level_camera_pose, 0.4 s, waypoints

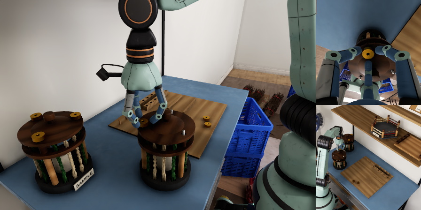R -39 257 417, 0 100 0, 55 0 83, 34, tips 0 -25 147, 22 12 146, -22 13 147. Base. Camera 1258, 0 47 88, 100 0 0
R490564354500600500555500583034t500500500i500500500m500500500 B500500500

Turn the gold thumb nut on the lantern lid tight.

R490564354500600500464500593035
